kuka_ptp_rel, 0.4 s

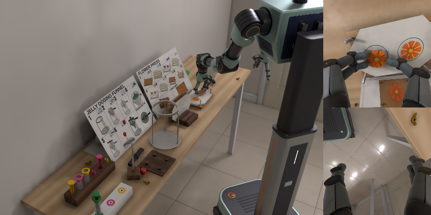R joints 18 -3 74 -5 -88 3, 527 -227 110, 5 -5 -100, 100 -3 5, 126, tips 0 -81 142, 12 79 144, -12 79 144. L joints 25 -3 50 -3 -75 -60, 530 207 38, -1 0 -100, -46 89 0, 36, tips 0 27 130, 12 -25 130, -12 -26 131. Torso joints 914. Base. Camera -1221 1106 1229, 78 -28 -56, -33 -94 1

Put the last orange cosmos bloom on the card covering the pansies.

R: PTP_REL {A1 0.04, A2 -0.02, A3 -0.06, A4 -0.03, A5 0.01, A6 0.01}
L: PTP_REL {A1 0.60, A2 0.08, A3 -2.02, A4 0.08, A5 1.41, A6 0.04}
L: GRIP(31.8)
